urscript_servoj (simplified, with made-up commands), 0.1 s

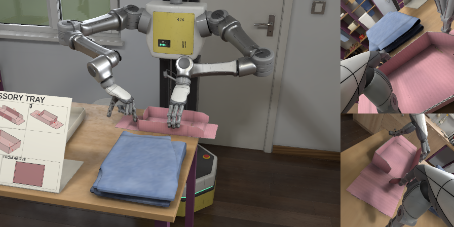R joints 75 50 -77 96 103 -54 -35, 649 -114 45, 0 -11 -99, 2 99 -11, 68, tips 9 -6 134, 16 108 135, 7 47 80, -11 44 72. L joints 61 49 -76 122 33 -82 88, 607 110 35, -3 1 -100, -100 2 3, 104, tips 6 37 117, 25 -138 116, 6 -137 117, -11 -137 114. Torso joints 657. Base. Camera 2023 365 716, -89 -18 -41, -20 98 1
right: servoj([1.3066, 0.8748, -1.3451, 1.6687, 1.8056, -0.9463, -0.6158])
right: rq_move(88)
right: set_thumb([0.009, -0.006, 0.134])
right: set_index([0.016, 0.108, 0.135])
right: set_middle([0.007, 0.047, 0.080])
right: set_ring([-0.011, 0.044, 0.072])
left: servoj([1.0560, 0.8500, -1.3222, 2.1257, 0.5834, -1.4269, 1.5442])
left: rq_move(0)
left: set_thumb([0.006, 0.037, 0.117])
left: set_index([0.025, -0.138, 0.116])
left: set_middle([0.006, -0.137, 0.117])
left: set_ring([-0.011, -0.137, 0.114])
set_torso([0.657])
set_base([0.000, 0.000, 0.0000])

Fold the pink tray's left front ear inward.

right: servoj([1.3381, 0.8196, -1.3689, 1.6776, 1.7754, -0.9225, -0.5376])
right: rq_move(87)
right: set_index([0.017, 0.109, 0.135])
right: set_middle([0.006, 0.047, 0.080])
right: set_ring([-0.011, 0.043, 0.071])
left: servoj([1.0563, 0.8518, -1.3221, 2.1253, 0.5762, -1.4248, 1.5443])
left: set_thumb([0.005, 0.033, 0.119])
left: set_index([0.025, -0.136, 0.117])
set_torso([0.653])
set_base([0.000, 0.000, 0.0002])
